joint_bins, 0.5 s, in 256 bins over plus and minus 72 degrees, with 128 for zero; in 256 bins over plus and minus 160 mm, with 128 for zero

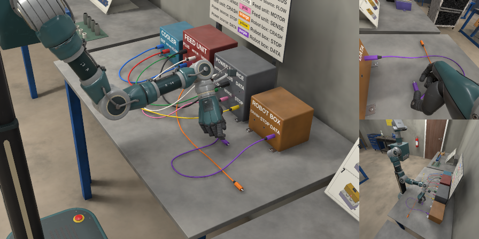R joints 22 10 -6 74 -28 -99 131, 552 -337 35, 36 -16 -92, -56 -82 -8, 14, tips 17 27 106, 17 67 108, 7 44 74, -10 40 66, -21 39 60. Torso joints 808. Base. Camera -196 -1412 989, 39 73 -57, 88 -48 0

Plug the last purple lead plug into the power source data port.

148 119 141 96 119 116 165 35 128 128 128 128 128 128 128 128 128 128 128 128 128 128 128 128 128 128 128
